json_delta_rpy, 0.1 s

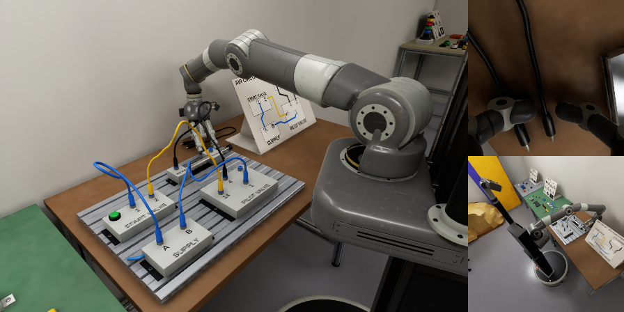R 689 -350 10, -8 12 -99, -73 67 14, 20, tips 0 -23 158, 30 124 157, 0 21 160, -30 124 157. Base. Camera 118 617 590, 34 -80 -50, -92 -39 -1

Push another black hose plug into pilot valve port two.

{"arm": {"position": {"x": 0.2, "y": 0.8, "z": -0.2}}}
